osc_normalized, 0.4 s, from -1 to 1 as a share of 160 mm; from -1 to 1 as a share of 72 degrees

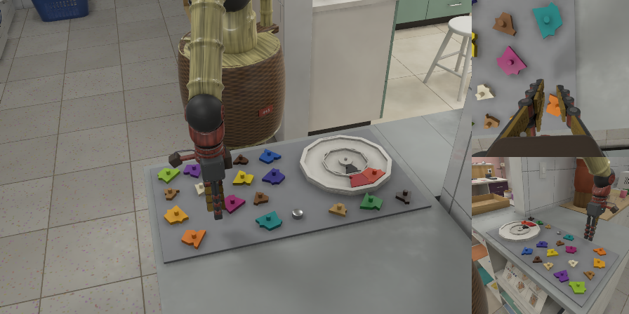R 575 -449 89, 1 1 -100, 90 -43 0, 22. Base. Camera 1355 -893 922, -67 44 -60, 58 81 -6

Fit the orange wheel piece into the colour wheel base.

[-0.091, -0.376, -0.065, -0.001, 0.000, 0.009, 0.66, 0.000, 0.000, 0.000]
